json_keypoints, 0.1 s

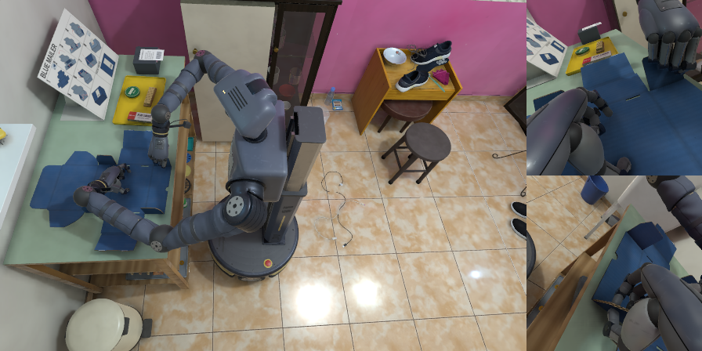R 412 -106 25, 14 0 -99, -2 100 0, 0, tips 18 36 106, 20 51 105, 6 45 63, -10 43 57, -22 42 51. L 544 -21 17, -35 -21 -91, -8 98 -20, 44, tips 14 -6 114, 14 -85 118, 6 -44 74, -10 -40 66, -21 -39 59. Base. Camera 88 562 1184, -8 -47 -88, -100 1 8
{"right": {"points": [394.8, -106.9, 144.2, 412.2, -116.5, 25.4, 411.7, -96.5, 25.4], "thumb": [18.0, 35.8, 106.0], "index": [19.6, 50.8, 105.1], "middle": [6.4, 45.0, 63.3], "ring": [-9.9, 43.4, 56.8], "little": [-22.0, 42.2, 50.8]}, "left": {"points": [586.5, 4.2, 126.5, 541.4, 9.6, 11.0, 546.7, -52.6, 23.5], "thumb": [14.4, -5.7, 114.4], "index": [14.5, -85.2, 118.0], "middle": [6.5, -43.5, 74.3], "ring": [-10.2, -40.0, 66.3], "little": [-20.9, -39.2, 59.4]}, "base": [0.0, 0.0, 0.000]}

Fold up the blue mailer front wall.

{"right": {"points": [406.4, -106.5, 149.7, 417.9, -116.7, 30.2, 417.4, -96.7, 30.2], "thumb": [20.2, 54.3, 94.5], "index": [22.0, 39.4, 97.7], "middle": [6.4, 44.8, 63.6], "ring": [-9.9, 43.1, 56.2], "little": [-21.7, 42.3, 50.7]}, "left": {"points": [587.1, 6.5, 118.4, 541.1, 14.0, 2.5, 547.0, -53.8, 16.6], "thumb": [9.8, 0.3, 114.3], "middle": [6.5, -43.5, 74.4], "ring": [-10.3, -40.0, 66.4], "little": [-20.4, -39.1, 59.3]}}
